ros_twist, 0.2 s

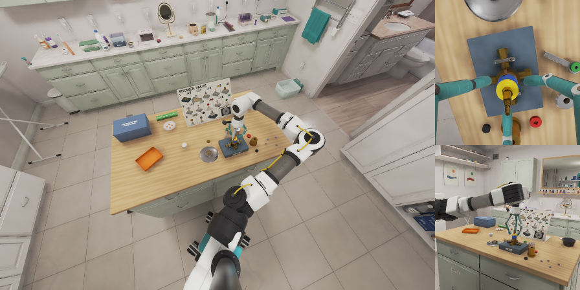R 250 -617 1012, 0 1 -100, 18 -98 -1, 56, tips 0 -34 200, 30 17 199, -30 17 199. Base. Head -59 58. Camera 55 -71 1838, 27 -45 -85, -85 -52 0

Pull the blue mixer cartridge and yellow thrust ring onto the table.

twist: {linear: {x: 0.000, y: 0.000, z: 0.000}, angular: {x: 0.00, y: 0.00, z: 0.00}}
gripper: {position: 0.056}
thumb: {thumb_x: 0.000, thumb_y: 0.000, thumb_z: 0.000}
index: {index_x: 0.000, index_y: 0.000, index_z: 0.000}
middle: {middle_x: 0.000, middle_y: 0.000, middle_z: 0.000}
cmd_vel: {linear: {x: 0.000, y: 0.000}, angular: {z: 0.00}}
head: {pan: 0.00, tilt: 0.00}
